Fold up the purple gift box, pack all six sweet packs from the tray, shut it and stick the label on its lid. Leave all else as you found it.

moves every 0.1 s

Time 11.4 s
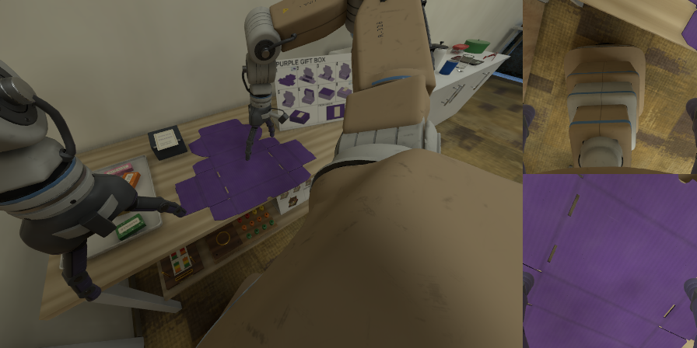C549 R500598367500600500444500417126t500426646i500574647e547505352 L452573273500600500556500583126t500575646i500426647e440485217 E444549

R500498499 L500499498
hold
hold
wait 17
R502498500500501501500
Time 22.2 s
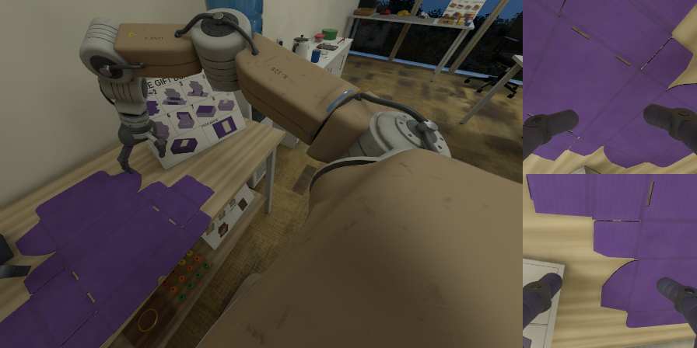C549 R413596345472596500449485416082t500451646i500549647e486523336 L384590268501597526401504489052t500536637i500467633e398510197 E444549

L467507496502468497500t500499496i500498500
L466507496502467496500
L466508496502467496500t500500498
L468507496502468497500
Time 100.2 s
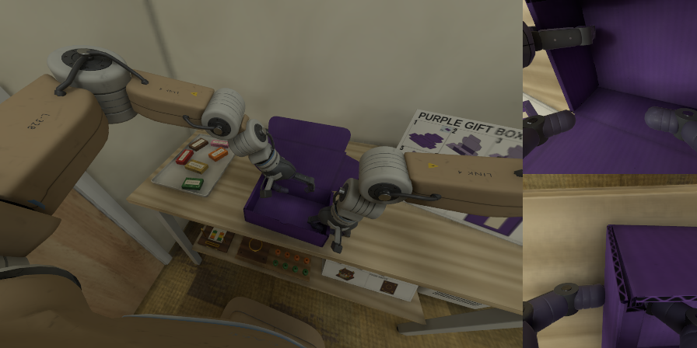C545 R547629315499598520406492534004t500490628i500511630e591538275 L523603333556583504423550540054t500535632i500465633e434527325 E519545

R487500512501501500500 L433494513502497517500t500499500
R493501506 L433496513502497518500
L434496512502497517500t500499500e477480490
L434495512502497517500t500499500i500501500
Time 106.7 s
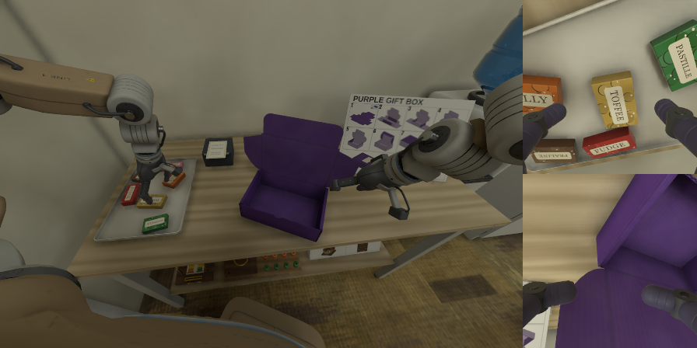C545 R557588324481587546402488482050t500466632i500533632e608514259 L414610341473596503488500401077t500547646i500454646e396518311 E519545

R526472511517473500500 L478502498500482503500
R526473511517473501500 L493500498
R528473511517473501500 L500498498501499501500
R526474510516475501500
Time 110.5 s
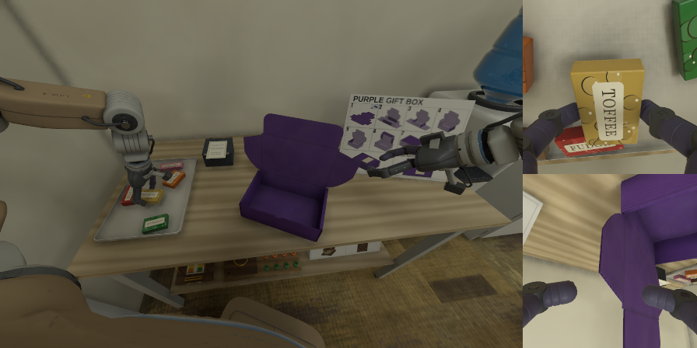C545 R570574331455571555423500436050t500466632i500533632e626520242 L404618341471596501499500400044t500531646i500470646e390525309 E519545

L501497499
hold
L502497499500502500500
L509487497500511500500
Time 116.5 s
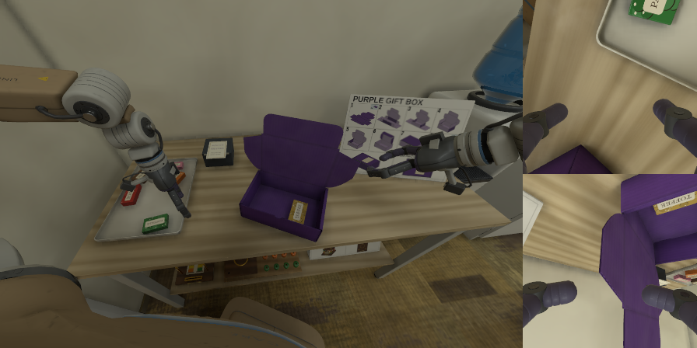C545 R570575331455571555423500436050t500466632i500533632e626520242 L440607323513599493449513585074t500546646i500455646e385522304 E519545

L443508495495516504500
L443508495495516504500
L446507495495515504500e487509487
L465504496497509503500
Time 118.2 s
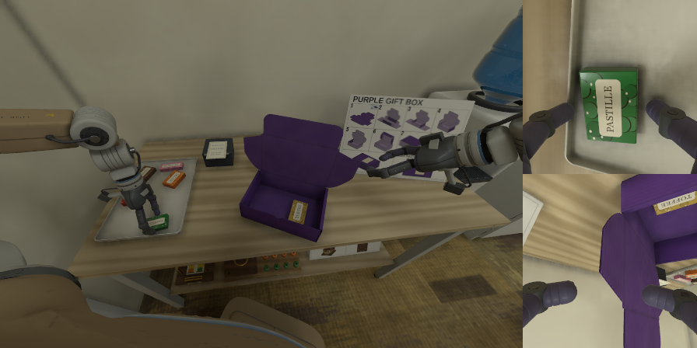C545 R570575331455571555423500436050t500466632i500533632e626520242 L416625320505598483471518594060t500539645i500462646e377533299 E519545

Lt500495500i500505500
Lt500496501i500505500
Lt500496501i500505500
Lt500496501i500505500
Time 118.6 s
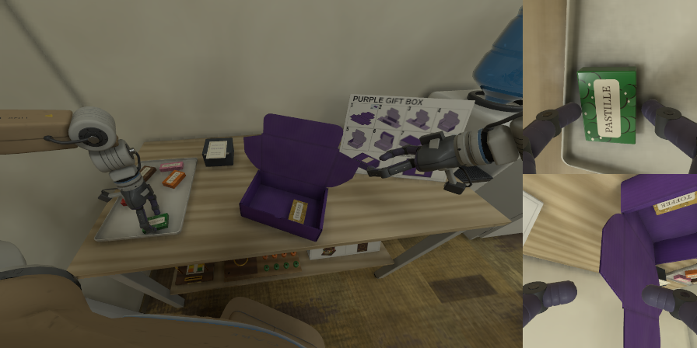C545 R570574331455571555423500436050t500466632i500533632e626520242 L416625321505599484471516594051t500535646i500468647e377533299 E519545

Lt500496500i500505500
Lt500495500i500505500
Lt500500501i500501500
Lt500495499i500508498
Lt500490498i500515496
Lt500486497i500520494
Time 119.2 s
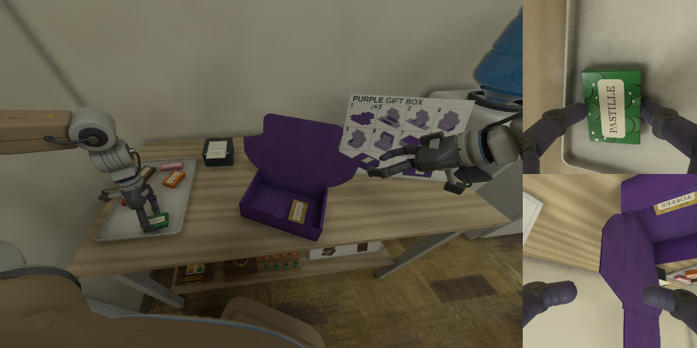C545 R570574331455571555423500436050t500466632i500533632e626520242 L416625321505599484471517594043t500533645i500473646e377533299 E519545

L500499497i500518495
L500484497t500486498i500519495
L500470497
L500475498t500487497i500518494
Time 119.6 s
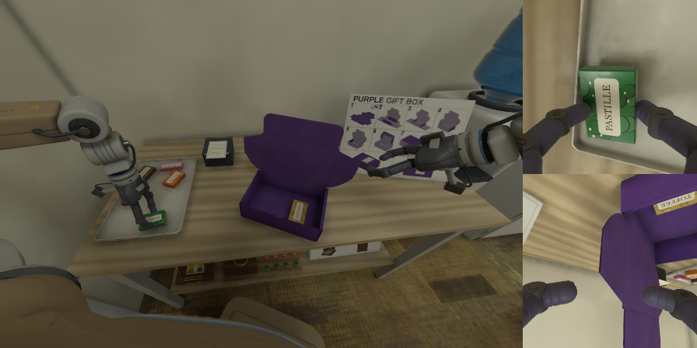C545 R570574331455571555423500436050t500466632i500533632e626520242 L416618320506598483471517594037t500529645i500475646e376532297 E519545

Li500520493
hold
L500498499
L502496499
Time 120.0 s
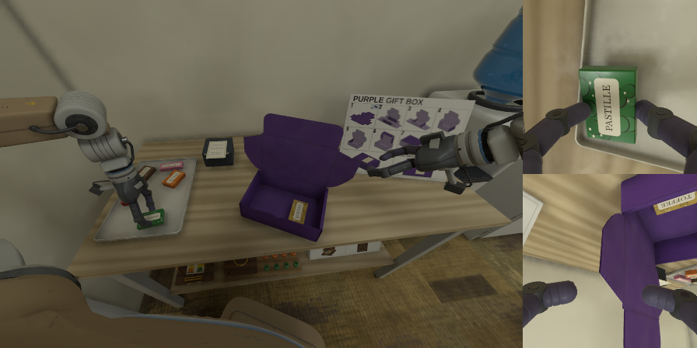C545 R570574331455571555423500436050t500466632i500533632e626520242 L416617320505598483471518594037t500529645i500475646e376532297 E519545

L510487500500495500500
L522479501500490500500
L540479502500487500500
L554483504500486500500
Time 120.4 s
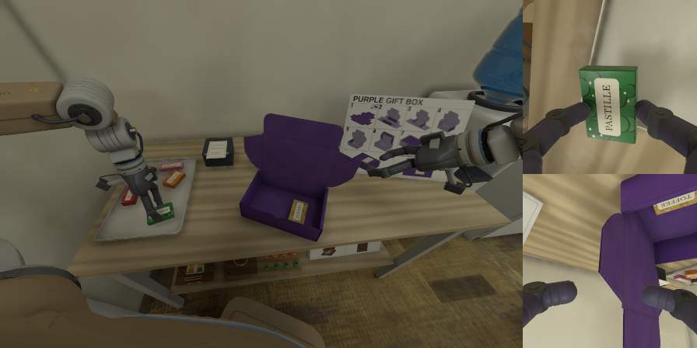C545 R570574331455571555423500436050t500466632i500533632e626520242 L428610321507598484458518589037t500529645i500475646e380528301 E519545

L561486505499486500500e539478531
L564486504499486499500e542479529
L565486504500486499500
L564487504500486499500
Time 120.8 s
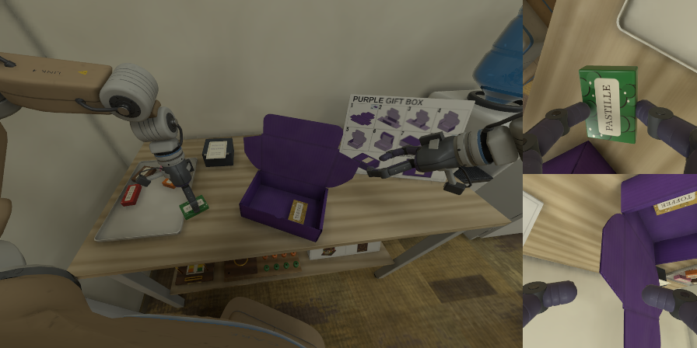C545 R570575331455571555423500436050t500466632i500533632e626520242 L454605324510598485441517579037t500529645i500475646e397519313 E519545

L562491504500486499500
L561495504500486498500
L561498505500486499500
L561498505500486499500e553499512
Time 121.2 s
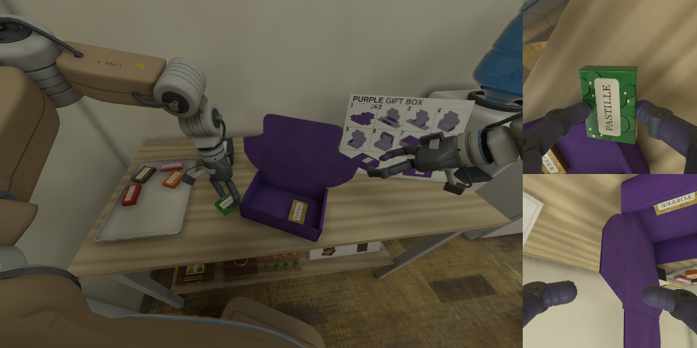C545 R570575331455571555423500436050t500466632i500533632e626520242 L479604326512598487426518565037t500529645i500475646e417518320 E519545

L561498504500486499500e553500508
L560498504501487499500e554503504
L560498505501487499500e555504500
L559498506501487499500e556504495
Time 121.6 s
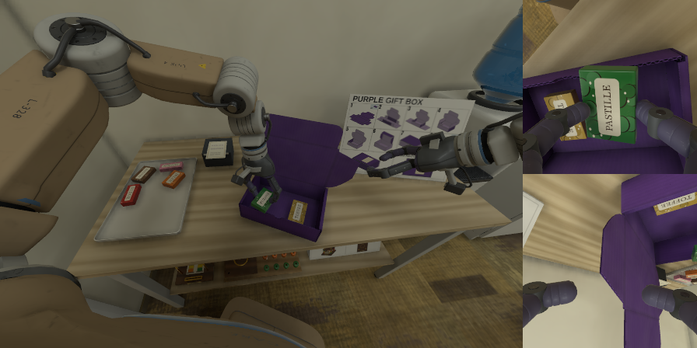C545 R570575331455571555423500436050t500466632i500533632e626520242 L504603328515598490415518550037t500529645i500475646e440518322 E519545

L559498506501487499500
L557500505501487499500
L548509504501490499500
L533522503501494499500
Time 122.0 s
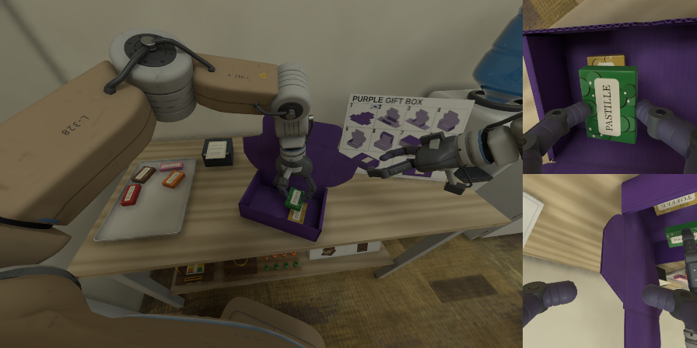C545 R570575331455571555423500436050t500466632i500533632e625520242 L526606330516598492408518536037t500529645i500475646e463521317 E519545

L516532502
L504536502
L498529502
L498519500t500490498i500515495
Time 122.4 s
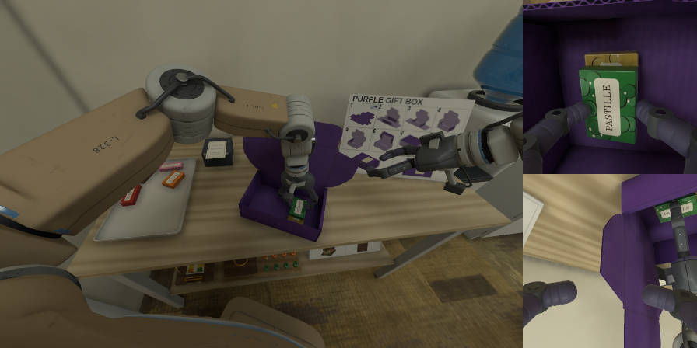C545 R570575331455571555423500436050t500466632i500533632e626520242 L529619331516598492408518535037t500529645i500475646e469531316 E519545

L498509499t500497500i500505499
Lt500501500i500499500
Lt500503500i500496501
Lt500504500i500494501
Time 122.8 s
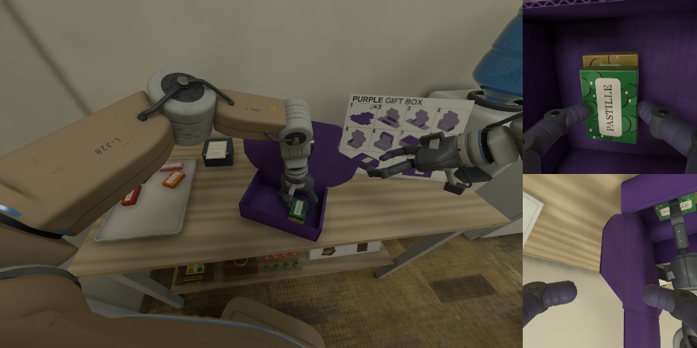C545 R570575331455571555423500436050t500466632i500533632e626520242 L529620331518598493408519535041t500532646i500475645e468532317 E519545

Lt500505500i500489502
Li500489502
Lt500501500i500491501
L497496500t500499500i500495500
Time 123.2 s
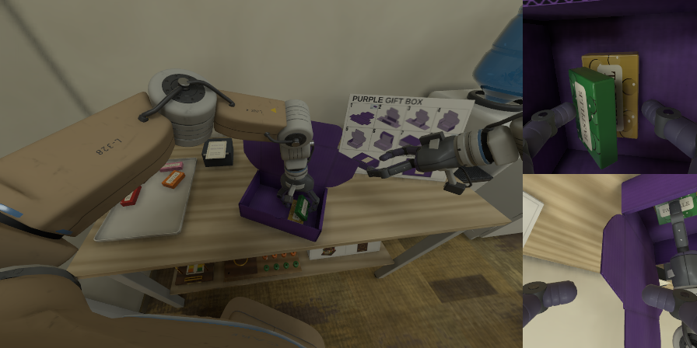C545 R570575331455571555423500436050t500466632i500533632e626520242 L529621331517598493408518535057t500536646i500462647e468533317 E519545

L498474499i500498500
L496453499t500507500i500494500
L484452497501499500500t500512500i500492500e482468502
L469468497e469476508
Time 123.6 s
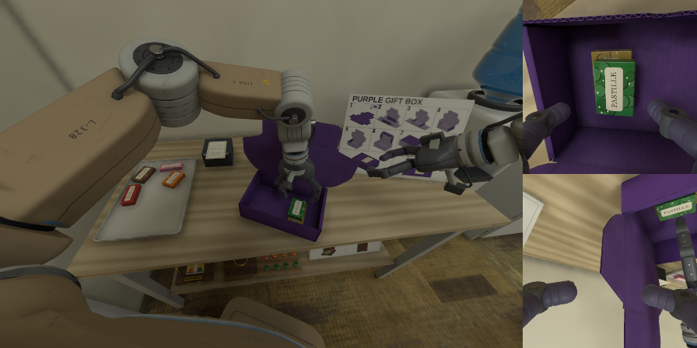C545 R570575331455571555423500436050t500466632i500533632e625520242 L525606330517598494408518534071t500543646i500456647e464524317 E519545

L452483505502500500500e455485513
L440494514502500501500e446493514
L434499518503499501500e443497511
L434500518503499501500e444497506
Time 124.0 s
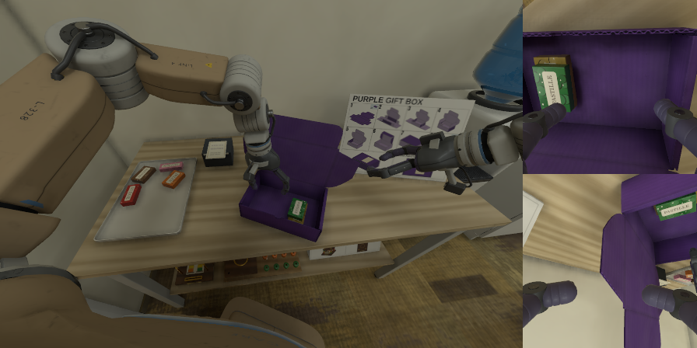C545 R570575331455571555423500436050t500466632i500533632e626520242 L501603336517599499407516534076t500547646i500454647e442519322 E519545

L435500518503499501500
L435500518503499501500
L434500518503499501500
L437500517503499501500
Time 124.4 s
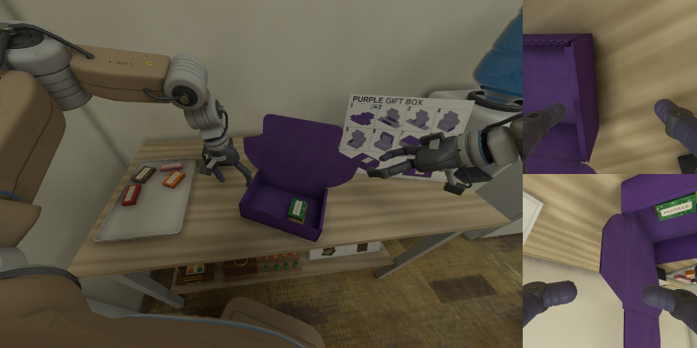C545 R570575331455571555423500436050t500466632i500533632e626520242 L475604344517599503407515534076t500547646i500454647e418519321 E519545

L439502517503499502500e458503488
L442504516503499502500e464504487
L444505516504499501500e466506486
L444505515504499501500
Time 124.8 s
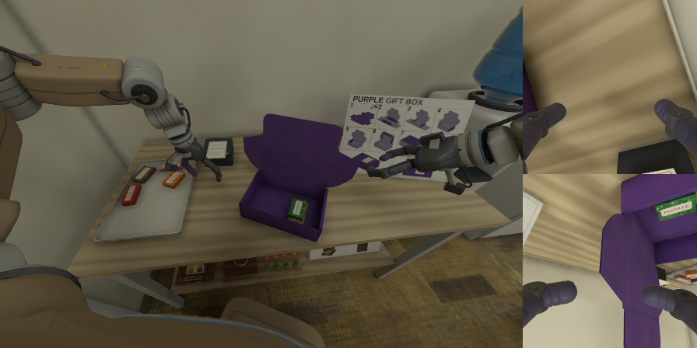C545 R570575331455571555423500436050t500466632i500533632e626520242 L453606351516598507407512533076t500547646i500454647e400521315 E519545

L446505515504499501500
L445506515504499502500
L445505515504499502500
L445505515504499501500
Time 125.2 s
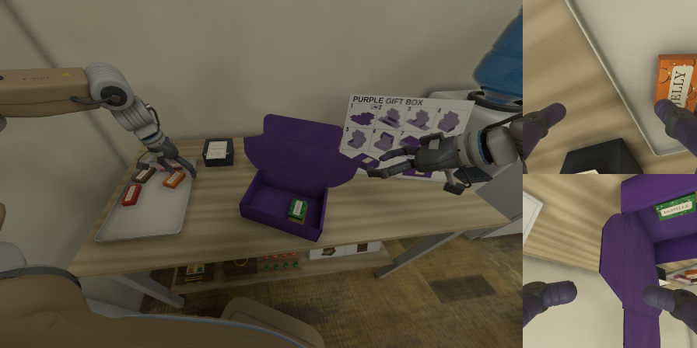C545 R570575331455571555423500436050t500466632i500533632e626520242 L428609359514598513406509533076t500547646i500454647e388526308 E519545

L446505515504499501500
L450504514504499502500
L467502509
L489500502501499501500
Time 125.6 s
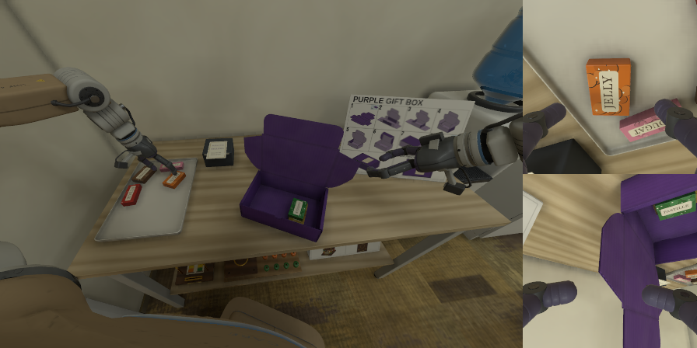C545 R570575331455571555423500436050t500466632i500533632e627520242 L411611364513598517406507532077t500547646i500454647e382530303 E519545

L500498499
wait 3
L501498499
hold
L501498499
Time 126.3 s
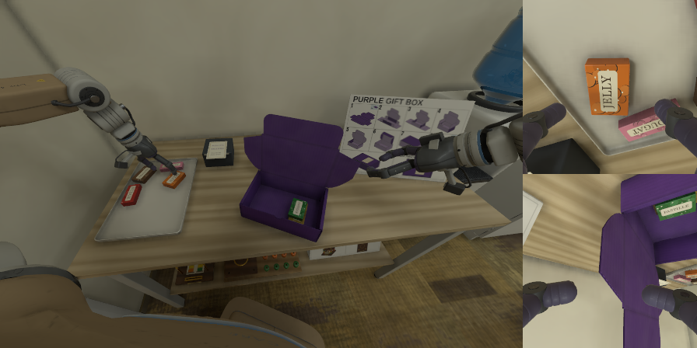C545 R570575331455571555423500436050t500466632i500533632e626520242 L411611364513598517405507532077t500547646i500454647e382530303 E519545

L501498499
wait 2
L503503503500501500500t500495500i500505500
L506509507
L508512509500502500500t500495500
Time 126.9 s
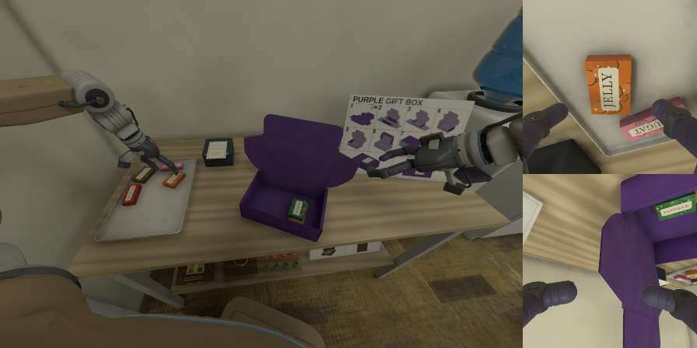C545 R570575331455571555423500436050t500466632i500533632e626520242 L412613366513598517406507533070t500543646i500457647e384530305 E519545

L507513508t500497500i500504500
L504519504501501500500t500493500i500510499e507512508
L502524500t500500501i500501500e503515505
Re498497501 L500522498t500501500e503513505
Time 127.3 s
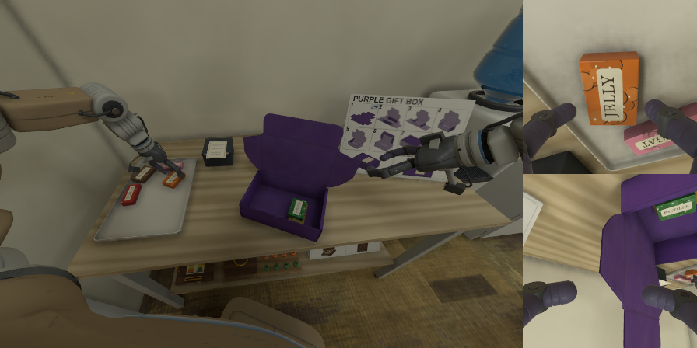C545 R570574331455571555423500436050t500466632i500533632e626520242 L414621368513598516406507534058t500538646i500464646e386534308 E519545

L501515499t500495500i500505500
L501507499t500495500i500505500
Lt500495500
L500500498t500495500i500505500
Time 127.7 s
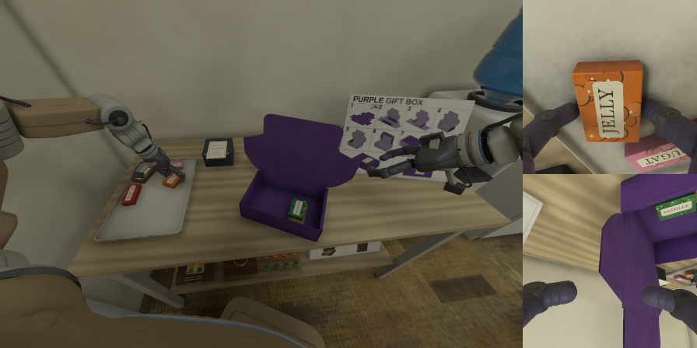C545 R570575331455571555423500436050t500466632i500533632e626519242 L414626368513598517406507534054t500536646i500466647e387536309 E519545

Lt500495500i500505500
Lt500495500i500505500
Lt500495500i500505500
Lt500497499i500505499
Lt500492498i500512497
Lt500487496i500519494
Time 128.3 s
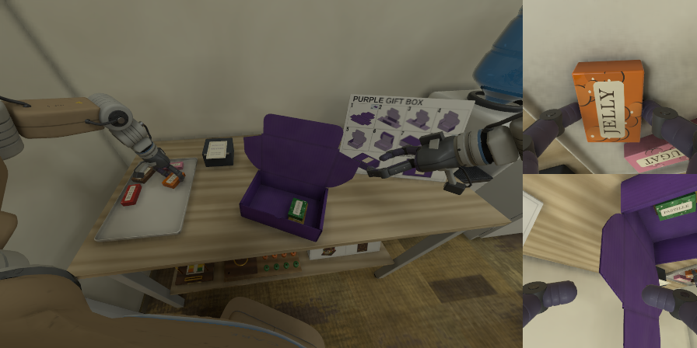C545 R570575331455571555423500436050t500466632i500533632e626519242 L414626368513598517406506534046t500533646i500470647e387536309 E519545

L500496498t500485497i500520495
L500482498i500520495
L501469498
L501473498i500520494
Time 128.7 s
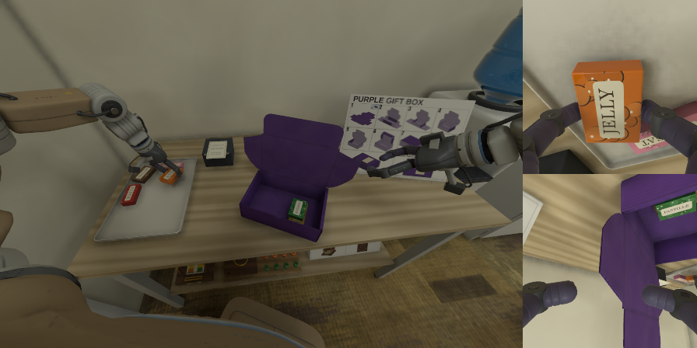C545 R570575331455571555423500436050t500466632i500533632e626519242 L414618368514598517406507534044t500532646i500471646e386534307 E519545

L501488498
hold
hold
L509487496
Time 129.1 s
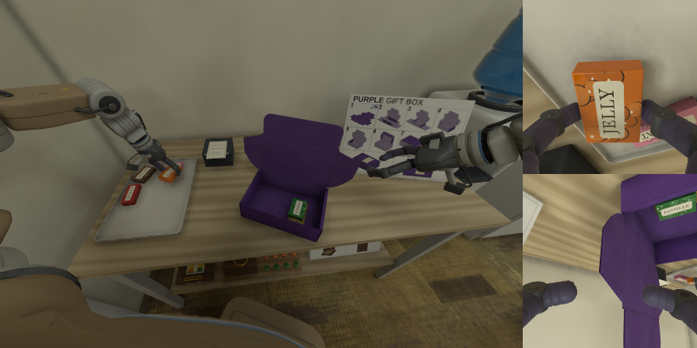C545 R570575331455571555423500436050t500466632i500533632e626519242 L414617368513598517406507534044t500532646i500471646e386533307 E519545

L521477492
L539478486
L554485481
L562488479e523490516
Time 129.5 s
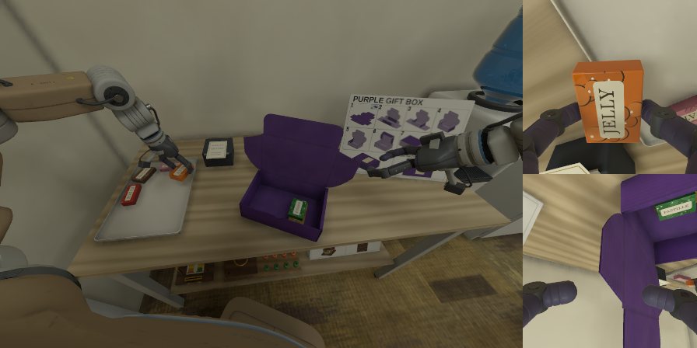C545 R570575331455571555423500436050t500466632i500533632e626519242 L432609362513598518406506534044t500532646i500471646e388530309 E519545

L563489479499501500500e528488518
L562489479e532489519
L563489478e536489519
L563489478500501499500e541488518
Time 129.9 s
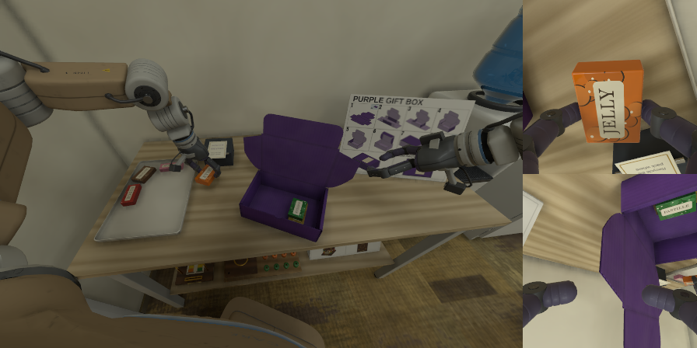C545 R570575331455571555423500436050t500466632i500533632e626519242 L457606354513598517406506535044t500532646i500471646e401525316 E519545

L562490478
L563492478
L563496478
L565497478
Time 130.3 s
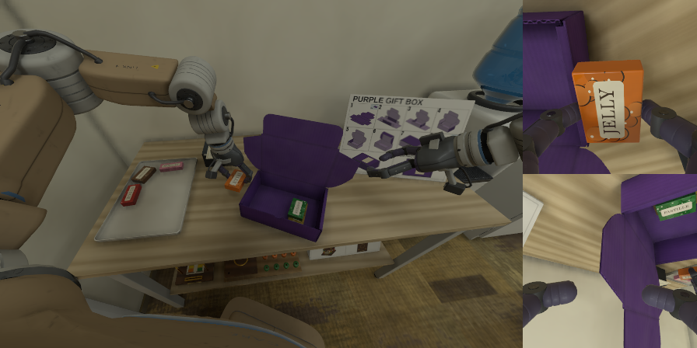C545 R570575331455571555423500436050t500466632i500533632e626519242 L484604345513598517407506535044t500532646i500471646e421521322 E519545

L564497478e562492502
L563497478500501499500e563489495
L564497478e564493490
L562498479e562499486
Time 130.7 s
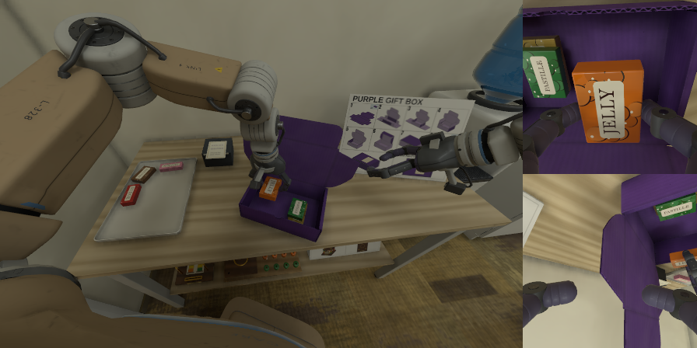C545 R570575331455571555423500436050t500466632i500533632e626519242 L511603337513598517407506536044t500532646i500471646e447518321 E519545

L560500480
L547509484
L533520487
L515524494
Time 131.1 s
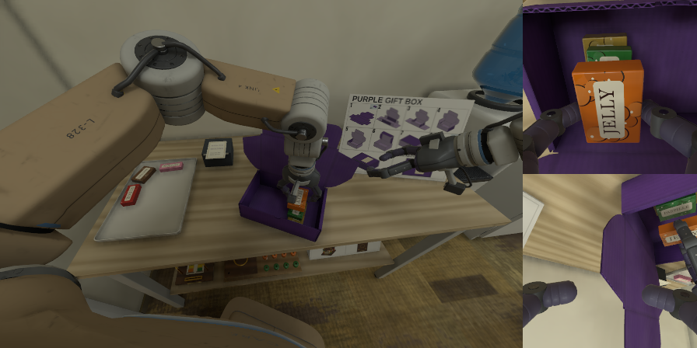C545 R570575331455571555423500436050t500466632i500533632e625519242 L529609331513598516407507536044t500532646i500471646e467522315 E519545

L504522498
L499518500
L498515499t500489497i500515496
L498508499t500496499i500505499
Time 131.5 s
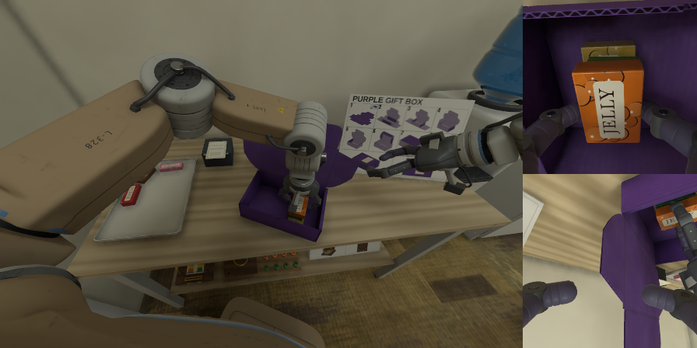C545 R570575331455571555423500436050t500466632i500533632e625519242 L529617330514598517407507536045t500532646i500471646e470528315 E519545

Lt500501500i500499500
Lt500503500i500497500
Lt500505500i500495500
Lt500506500i500493500
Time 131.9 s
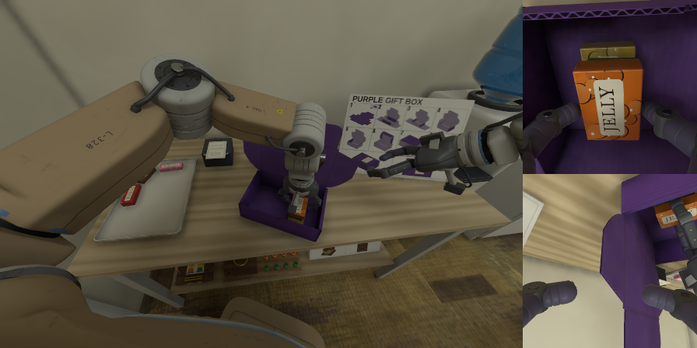C545 R570575331455571555423500436050t500466632i500533632e625519242 L529617331514598517407507536053t500536646i500467646e469528315 E519545

L499499499t500503500i500495500
hold
L499496499t500499500
L498482499
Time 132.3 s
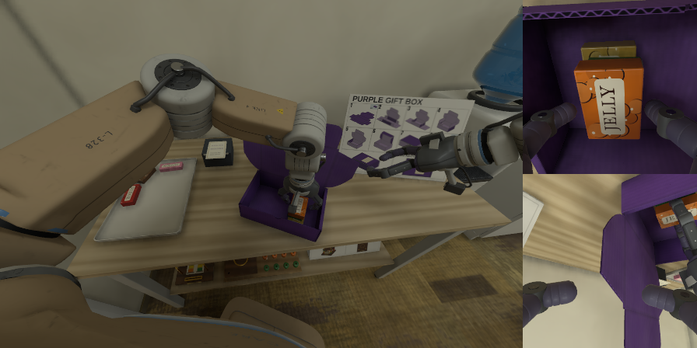C545 R570575331455571555423500436050t500466632i500533632e625519242 L529616330514598517407507536059t500538646i500463646e470528315 E519545

L496468500t500506500i500494500
L485465504t500511500i500488500
L470472508499500501500
L453484513i500493500e460486513
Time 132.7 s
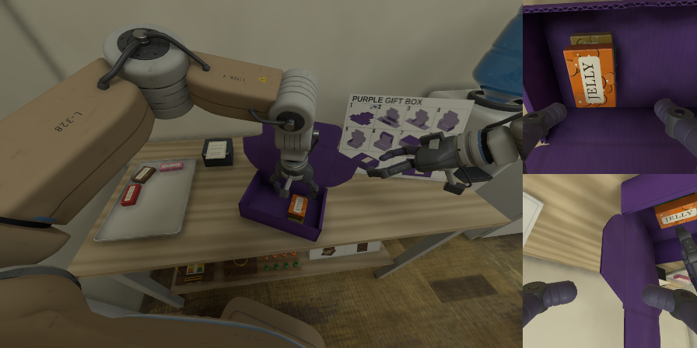C545 R570575331455571555423500436050t500466632i500533632e625519242 L521603333514598517407507536078t500548646i500453647e462520317 E519545

L441494516499499501500
L436499516499498501500
L433500516499498502500
L435500516499499502500
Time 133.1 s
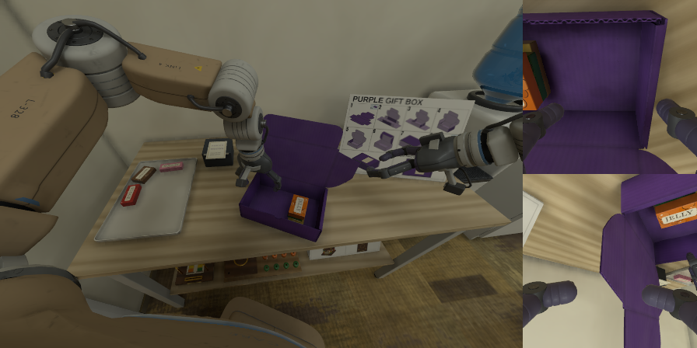C545 R570575331455571555423500436050t500466632i500533632e626519242 L495603340512598516406506534080t500549646i500452647e439518322 E519545

L435500516499499502500e446500499
L435500516498499502500e448502495
L436500516498498502500e449502491
L436501516
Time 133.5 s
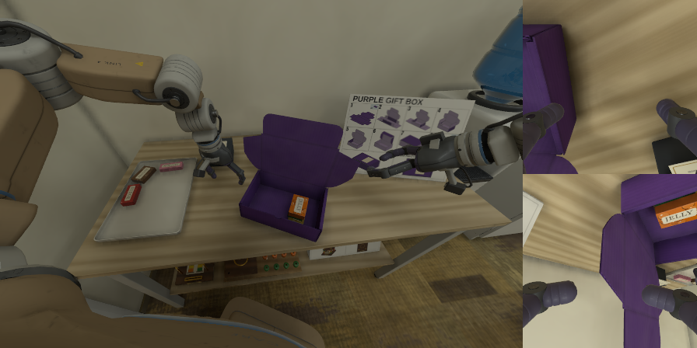C545 R570575331455571555423500436050t500466632i500533632e626519242 L469603347510598514405505532080t500549646i500452647e416519320 E519545

L439502515499498502500
L438503515
L438504515499498502500
L438503515499498502500
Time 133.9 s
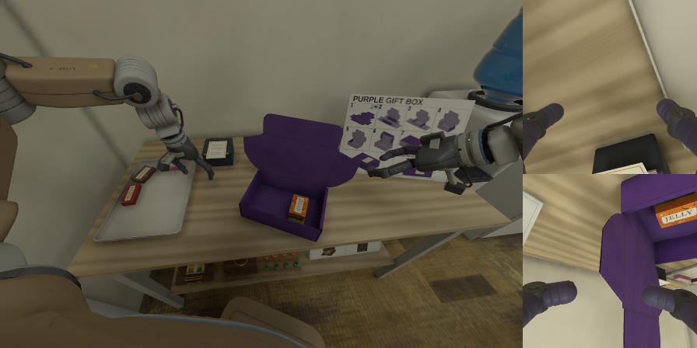C545 R570574331455571555423500436050t500466632i500533632e626519242 L443605354509599512405504530081t500549646i500452647e398522314 E519545

L440503515500498502500e476506486
L439503515500498502500e480505487
L439503516500498502500e484506489
L439503515499498503500e490506493
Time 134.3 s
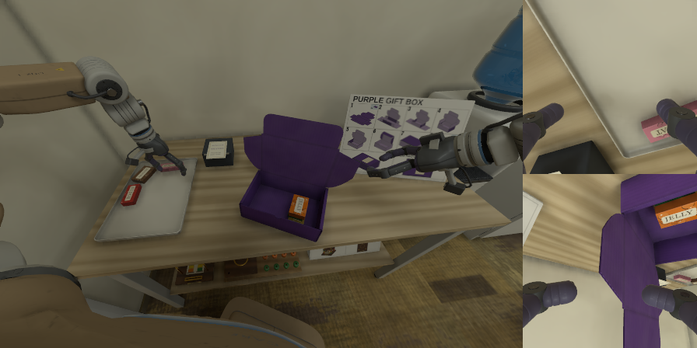C545 R570575331455571555423500436050t500466632i500533632e626519242 L417608360507599511404503528081t500549646i500452647e388525308 E519545

L440503515e495505497
L439502516500499502500e500503501
L440502515500498502500e506502506
L441502516500498503500e514504513
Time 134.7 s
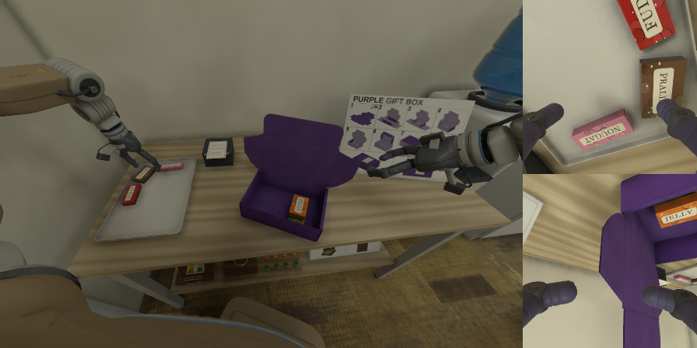C545 R570575331455571555423500436050t500466632i500533632e626519242 L392610367505599510403503525081t500549646i500452647e386527307 E519545

L444502515500498503500e523511521
L464500509
L486499504
hold
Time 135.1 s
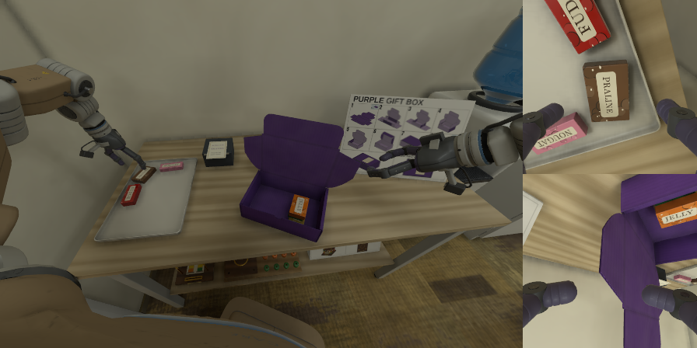C545 R570575331455571555423500436050t500466632i500533632e626519242 L379610370504599510403501524081t500549646i500452647e392530312 E519545

hold
hold
hold
L503504502503499500500t500494500i500505500
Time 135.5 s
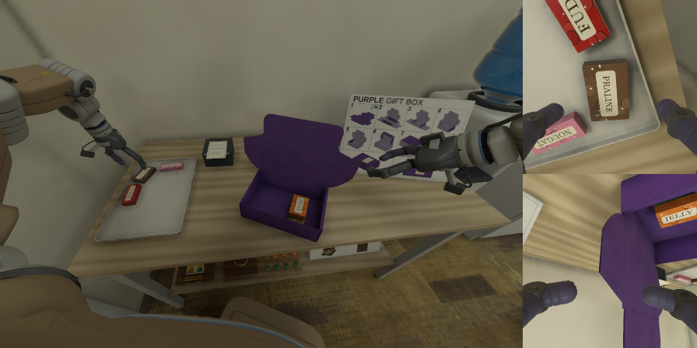C545 R570575331455571555423500436050t500466632i500533632e626519242 L379610371503599510403501524081t500549646i500452647e392530312 E519545

L505510505506498499500
L505513507507497499500i500505500
L505513507507497499500t500499500i500503500
L504519504505498499500t500495500i500510500
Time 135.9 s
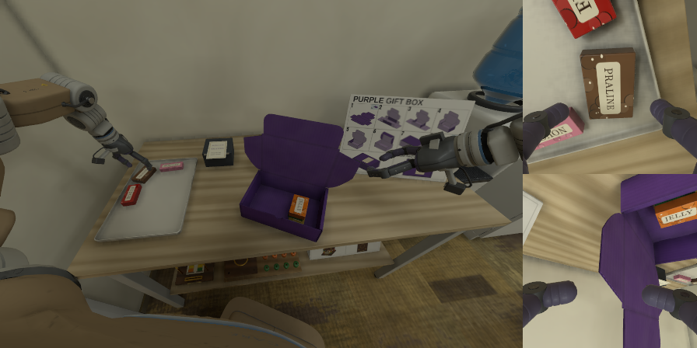C545 R570575331455571555423500436050t500466632i500533632e626519242 L381617375504598519402500520070t500543646i500457647e387533309 E519545

L502524500t500497500i500505500
L500522498501500500500t500492500i500511499
L500516498t500495500i500505500
L501507498t500495500i500505500
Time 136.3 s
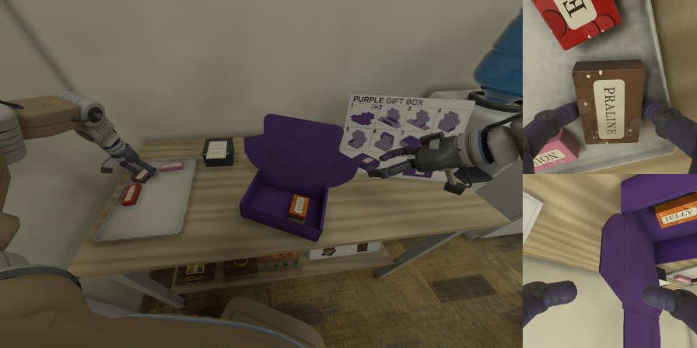C545 R570575331455571555423500436050t500466632i500533632e626519242 L381626375504598520402500520053t500536646i500467646e387538309 E519545

Lt500495500i500505500
Lt500495500
Lt500501500i500501500
Lt500496499i500507499
Lt500491498i500515497
Lt500486497i500521495
L500495499
